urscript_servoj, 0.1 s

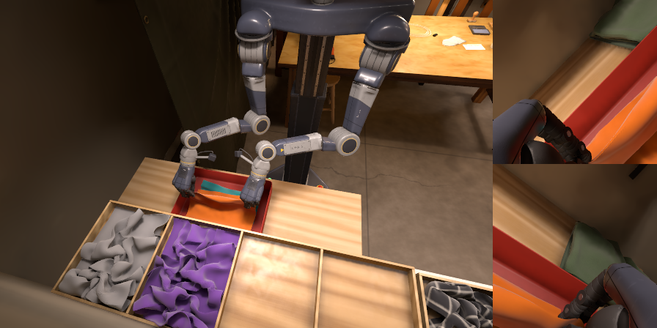R joints 0 17 45 86 16 -66 -44, 492 -405 123, 8 -1 -100, 99 -9 8, 0, tips 15 37 124, 25 47 125, 6 48 126, -10 43 56, -22 42 51. L joints -23 35 -45 66 -10 -66 57, 483 -157 127, 8 -2 -100, -97 23 -8, 0, tips 14 -39 124, 24 -46 124, 6 -47 125, -10 -43 56, -22 -42 51. Torso joints 711. Base. Camera 925 16 1017, -57 -21 -80, -26 96 -7
servoj([-0.0036, 0.2952, 0.7857, 1.5021, 0.2792, -1.1568, -0.7670]) # right
rq_move(255) # right
set_thumb([0.015, 0.037, 0.124]) # right
set_index([0.025, 0.047, 0.125]) # right
set_middle([0.006, 0.048, 0.126]) # right
set_ring([-0.010, 0.043, 0.056]) # right
set_little([-0.022, 0.042, 0.051]) # right
servoj([-0.4038, 0.6036, -0.7874, 1.1555, -0.1793, -1.1569, 0.9961]) # left
rq_move(255) # left
set_thumb([0.014, -0.039, 0.124]) # left
set_index([0.024, -0.046, 0.124]) # left
set_middle([0.006, -0.047, 0.125]) # left
set_ring([-0.010, -0.043, 0.056]) # left
set_little([-0.022, -0.042, 0.051]) # left
set_torso([0.711])
set_base([0.000, 0.000, 0.0000])

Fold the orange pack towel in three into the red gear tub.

servoj([-0.0076, 0.2402, 0.7905, 1.4843, 0.3098, -1.1165, -0.7836]) # right
set_thumb([0.022, 0.081, 0.099]) # right
set_index([0.015, 0.027, 0.113]) # right
set_middle([0.004, 0.027, 0.111]) # right
set_ring([-0.010, 0.044, 0.056]) # right
set_little([-0.021, 0.041, 0.051]) # right
servoj([-0.4205, 0.5656, -0.7930, 1.1355, -0.1960, -1.1381, 1.0279]) # left
rq_move(254) # left
set_thumb([0.022, -0.082, 0.098]) # left
set_index([0.016, -0.027, 0.113]) # left
set_middle([0.003, -0.027, 0.111]) # left
set_little([-0.021, -0.042, 0.051]) # left
